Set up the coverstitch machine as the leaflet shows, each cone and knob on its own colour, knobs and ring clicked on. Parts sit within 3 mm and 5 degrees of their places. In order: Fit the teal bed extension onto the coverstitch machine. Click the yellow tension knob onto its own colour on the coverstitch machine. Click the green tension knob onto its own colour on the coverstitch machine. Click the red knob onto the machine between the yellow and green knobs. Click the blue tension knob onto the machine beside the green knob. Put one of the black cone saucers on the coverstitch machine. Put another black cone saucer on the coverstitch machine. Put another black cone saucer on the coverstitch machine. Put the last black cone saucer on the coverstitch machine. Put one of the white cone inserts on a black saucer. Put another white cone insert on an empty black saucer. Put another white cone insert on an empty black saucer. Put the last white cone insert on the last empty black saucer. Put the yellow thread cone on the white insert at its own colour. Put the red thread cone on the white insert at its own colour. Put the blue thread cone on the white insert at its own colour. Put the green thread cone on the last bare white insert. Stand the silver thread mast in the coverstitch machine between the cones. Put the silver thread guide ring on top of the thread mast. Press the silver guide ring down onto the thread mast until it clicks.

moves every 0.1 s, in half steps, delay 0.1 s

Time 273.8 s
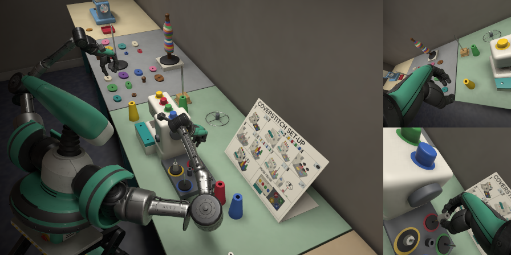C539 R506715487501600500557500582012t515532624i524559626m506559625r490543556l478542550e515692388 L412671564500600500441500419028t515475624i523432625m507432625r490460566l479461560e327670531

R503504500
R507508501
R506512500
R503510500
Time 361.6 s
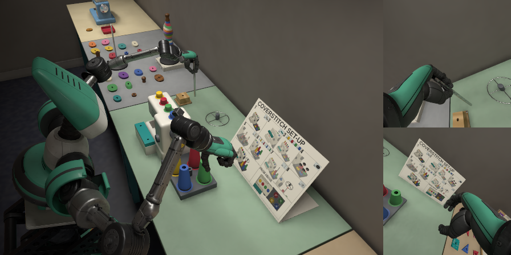C539 R524670415500600500591500541045t515517624i524577626m506577625r490541566l479540559e462679356 L509687594524595518423530444000t516463624i524447626m506447625r490457557l479459552e397674574

L563480404499524502500
L557478401499524502500e552484457
L552478398500524500500e546486461
L544476395500524500500e538486461
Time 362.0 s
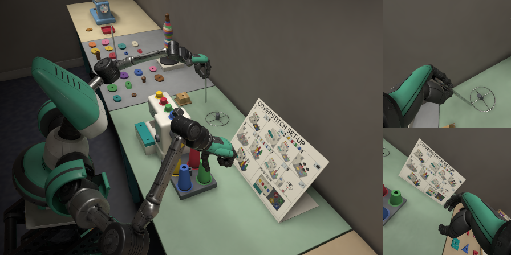C539 R524670415500600500591500541045t515517624i524577626m506577625r490541566l479540559e462679356 L522683574526596512414529457000t516463624i524447626m506447625r490457557l479459552e408672567

L536476392500526500500e537490463
L525474390498526499500e530486468
L516476388497526500500e526490469
L504474386499526502500e519486471
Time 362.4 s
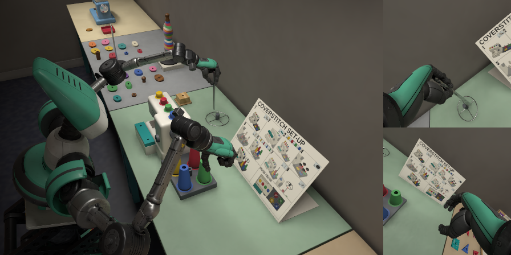C539 R524670415500600501591500541045t515517624i524577626m506577625r490541566l479540559e462679356 L530679555527596509409528471000t516463624i524447626m506447625r490457557l479459552e416669559

L494478386499528502500e514488478
L485476388500528500500
L474476392500526500500t501492498m500503499
L461474391500524500500
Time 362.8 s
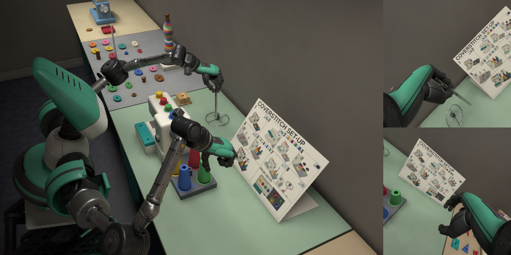C539 R524670415500600501591500541045t515517624i524577626m506577625r490541566l479540559e462679356 L530674528527596502404527491000t516463624i524447625m506447625r490457557l479459552e419667554

L453476395499524502500r500500499
L449478397499524502500t500493498e494484495
L446480400499522502500t500492497i499505498m500504498l500500499
L442478401499522502500t500491497
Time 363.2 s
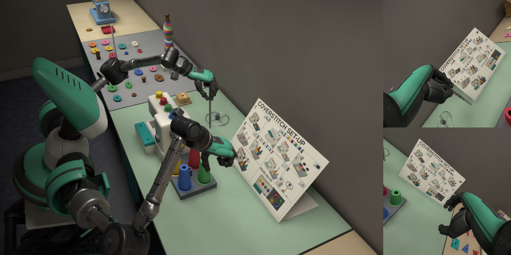C539 R524670415500600501591500541045t515517624i524577626m506577625r490541566l479540559e462679356 L522670509527596498404527505000t516462624i524447626m506447626r490457557l479459552e419664553

L440478400499524502500t501490497m500505498
L442482399499524502500e503484484
L445490401499522502500t500492497m500504498l500499500e504486483
L450518411499520502500i499504498e504498493
